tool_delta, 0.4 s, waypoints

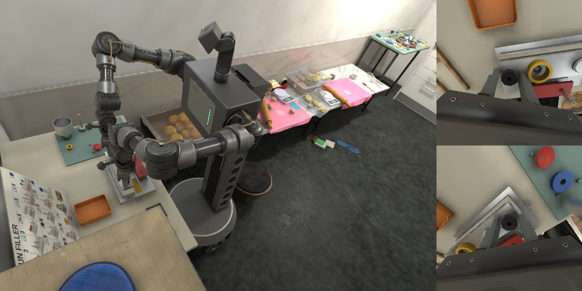R -343 999 864, 0 100 0, -11 0 99, 40. L -237 999 699, 0 100 0, -20 0 98, 40. Base. Camera 1118, 12 71 70, 99 -17 0

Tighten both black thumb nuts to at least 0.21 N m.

R501500500500500498460 L500501501500500498460 B500500500
